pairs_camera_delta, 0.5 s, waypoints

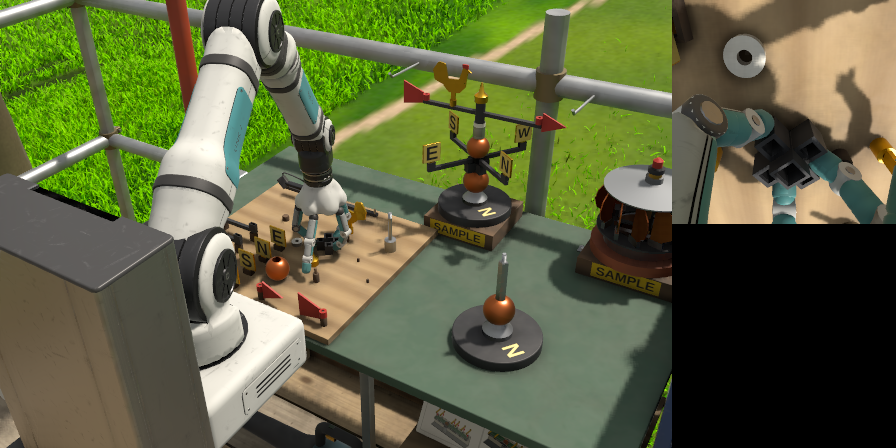R -22 35 1548, 9 83 56, 100 -6 -6, 35, tips 0 -25 145, 107 -35 134, 15 20 146, -15 21 146, -107 -35 134. Base. Camera 901, -5 -84 -54

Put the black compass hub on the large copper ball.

position x=+0 y=-7 z=-5 grip=-15 thumb thumb_x=+0 thumb_y=+10 thumb_z=-4 index index_x=-10 index_y=+3 index_z=+8 middle middle_x=-5 middle_y=-7 middle_z=-3 ring ring_x=+5 ring_y=-8 ring_z=-4 little little_x=+9 little_y=+3 little_z=+6 | base forward=+0 left=+0 turn_left=+0.0
